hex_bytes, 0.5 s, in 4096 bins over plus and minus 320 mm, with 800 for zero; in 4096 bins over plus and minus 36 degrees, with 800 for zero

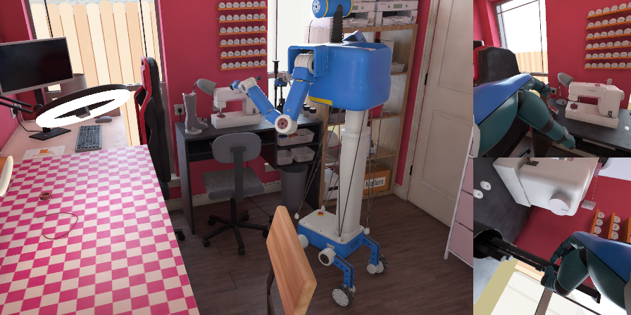R 322 626 2899, 24 51 83, -96 3 26, 3, tips 18 32 106, 19 55 108, 7 45 63. L 14 523 2297, 17 65 74, 80 35 -49, 96, tips 15 12 123, 21 -106 124, 4 -106 125. Base. Camera 736, -1 38 92, 100 3 0

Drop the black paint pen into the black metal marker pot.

97780D8E0800800800FFF800800800800800800800800800800800800800800800000800800800800800800800800800800800800
